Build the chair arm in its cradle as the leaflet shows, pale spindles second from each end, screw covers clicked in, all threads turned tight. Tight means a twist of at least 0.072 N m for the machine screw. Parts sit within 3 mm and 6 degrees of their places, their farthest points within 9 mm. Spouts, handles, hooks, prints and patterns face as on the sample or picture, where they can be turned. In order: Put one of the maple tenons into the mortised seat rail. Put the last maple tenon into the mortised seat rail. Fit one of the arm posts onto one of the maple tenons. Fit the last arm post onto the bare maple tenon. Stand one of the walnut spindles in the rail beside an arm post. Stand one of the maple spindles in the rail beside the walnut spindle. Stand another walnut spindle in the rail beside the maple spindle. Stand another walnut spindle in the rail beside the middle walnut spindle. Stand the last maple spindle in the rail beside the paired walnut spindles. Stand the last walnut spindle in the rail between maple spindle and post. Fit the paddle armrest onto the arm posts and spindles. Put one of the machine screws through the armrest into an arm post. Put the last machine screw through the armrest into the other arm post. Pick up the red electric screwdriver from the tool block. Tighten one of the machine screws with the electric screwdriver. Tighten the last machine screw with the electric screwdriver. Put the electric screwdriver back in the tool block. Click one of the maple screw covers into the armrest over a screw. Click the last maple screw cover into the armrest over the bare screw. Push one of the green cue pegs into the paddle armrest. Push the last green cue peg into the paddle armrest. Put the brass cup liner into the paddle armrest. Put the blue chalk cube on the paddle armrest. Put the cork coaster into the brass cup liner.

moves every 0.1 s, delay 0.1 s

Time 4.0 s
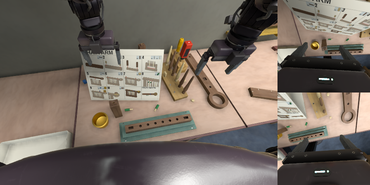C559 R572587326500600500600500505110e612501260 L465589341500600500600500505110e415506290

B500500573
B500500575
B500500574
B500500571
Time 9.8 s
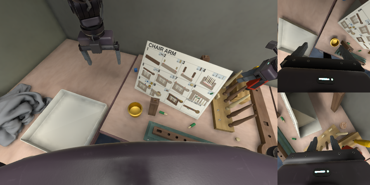C559 R625617342473592528571500571044e631548249 L465589341500600500600500505110e412506288

R486537512497477489500e490513538
R488531510497476488500e489510538
R491526510497476488500e487505536
R495518511497477487500e485504534
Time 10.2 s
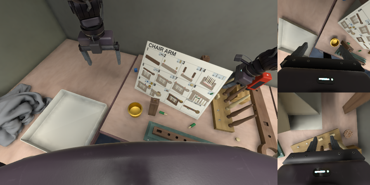C559 R620635347480597514541495591044e627555264 L465589341500600500600500505110e412506288

R499512511497479487500e485500531
R501508510497481488500e485497529
R504502511498482488500e486496526
R505499510498484489500e487496522
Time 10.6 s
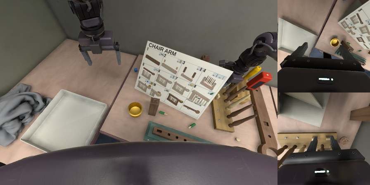C559 R619642353495600505508495600044e622555277 L465589340500600500600500505110e412506288

R506496509498487490500e487495520
R506494507499489491500e490494517
R505495505499492493500
R503496503499495495500
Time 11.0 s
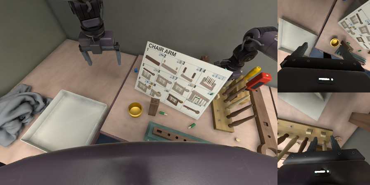C559 R622642357510599503486498599044e617552284 L465589340500600500600500505110e412506288

R501497502
R500498500500499499500
R499499498
hold
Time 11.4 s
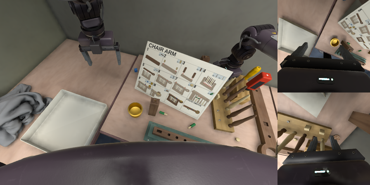C559 R623640359514599503481500598044e616552286 L465589340500600500600500505110e413506288

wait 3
R499498498
hold
hold
R499499499500501500500
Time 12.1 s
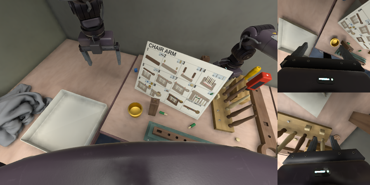C559 R623640359514599503480500598044e616552286 L465589340500600500600500505110e412506288

R500503499500505499500
R500507499501509498500
R500510498501513495500
R500511497500516493500
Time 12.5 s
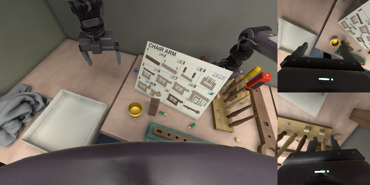C559 R624643359517599502490500600044e616553286 L465589340500600500600500505110e412506288

R500510497500517492500
R500510496500516491500
R500508496499512491500
R500505497499508493500
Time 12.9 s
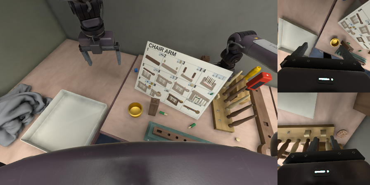C559 R624648358529596496515500599044e611556291 L465589340500600500600500505110e413506288

R500502497499504496500
R499500498
hold
hold
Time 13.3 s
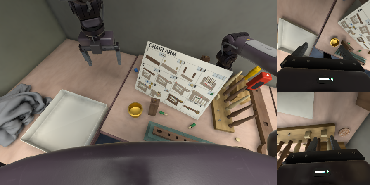C559 R625649357533594493520500598044e608557294 L465589340500600500600500505110e413506288

R503509498
R506519498
R507521498
R505517498
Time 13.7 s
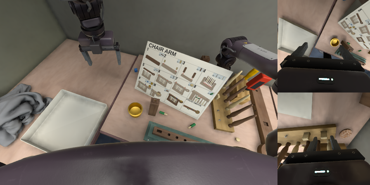C559 R627655357533594493520500598044e607559294 L465589340500600500600500505110e413506288

R503510497
R500502498
hold
hold
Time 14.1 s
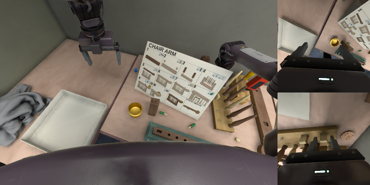C559 R628659357533594493520500598044e606562295 L465589340500600500600500505110e412506288

R499498498500500499460
R499498499500500499460
R499499499501500500460
R499499498501500500460
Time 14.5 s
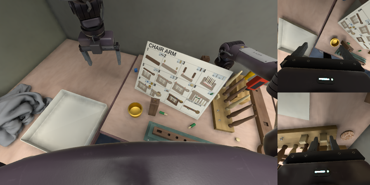C559 R628659357534594493520500598033e606562295 L465589340500600500600500505110e413506288

hold
hold
R499496498
R499486499
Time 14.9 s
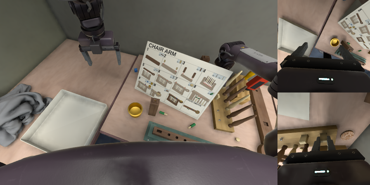C559 R628659357534594494520499598023e606562295 L465589340500600500600500505110e413506288

R499475499500499500500
R500470499501493500500
R501471499503488499500e516482487
R501474499504485499500
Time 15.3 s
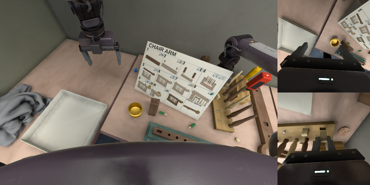C559 R628649357534594497513498599023e610557291 L465589340500600500600500505110e413506288

R501476500504483500500
R502476501504482500500
R502474502504482500500
R501470501505482500500
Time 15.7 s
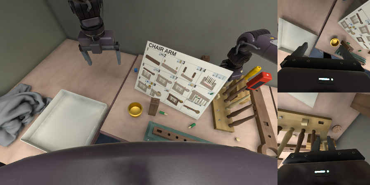C559 R629638358534593512486492599023e619551282 L465589340500600500600500505110e413506288

R500466500505482501500
R500461500505482501500
R499459499505483501500
R498463498504487501500
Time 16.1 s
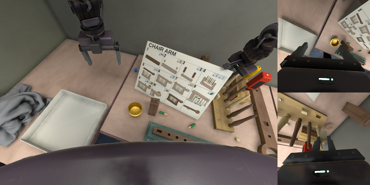C559 R630622359527592528460484590023e626547269 L465589340500600500600500505110e412506288

R499471498502490501500
R499484499501495501500
R499494499
R499499499500500500500
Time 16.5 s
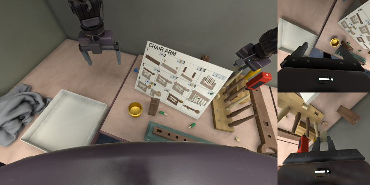C559 R630612359522592534450481584023e628546263 L465589341500600500600500505110e413506288

hold
B499500500
B492501500
B480504500
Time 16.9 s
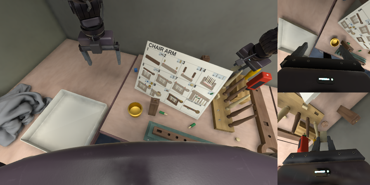C559 R630613358522592534450481584023e628546262 L465589340500600500600500505110e412506288

B466507500
B455509500
B446510501
B442511501
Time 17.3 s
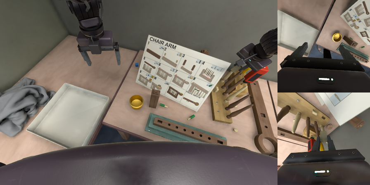C559 R629612357522592534450481584023e629546263 L465589339500600500600500505110e412505289

R499500500 B443511500
B447511500
B454509500
B465507501
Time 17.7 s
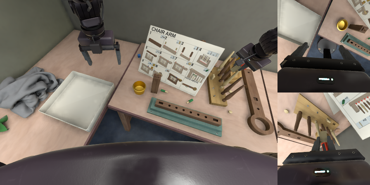C559 R630612359522592534450481584023e629546266 L465589341500600500600500505110e413506292

B478504500
hold
hold
hold
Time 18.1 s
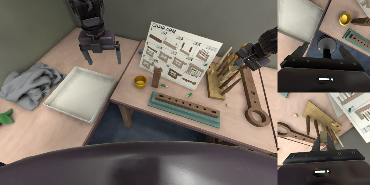C559 R630612360522591534450481584023e629546265 L465589342500600500600500505110e413506291

hold
hold
hold
hold
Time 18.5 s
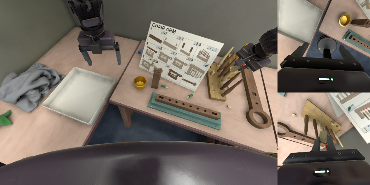C559 R629613358522592534450481584023e628546262 L465589340500600500600500505110e412506287

hold
hold
hold
R494501488499497499500
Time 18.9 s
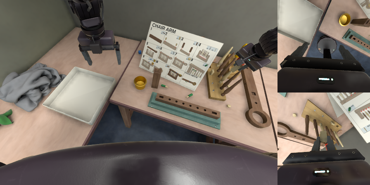C559 R630613359522592534450481584023e628546263 L465589341500600500600500505110e413506288

R489502474498493499500
R484504464498488499500
R480507459497485498500
R478510459496485498500
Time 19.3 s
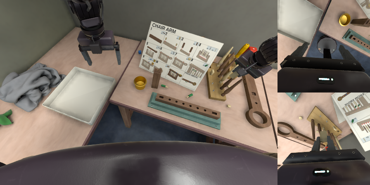C559 R625615347519592534438484577023e631547255 L465589340500600500600500505110e412506288

R477512461496484498500
R477514462496484497500
R478516462497484497500
R480518462497484497500
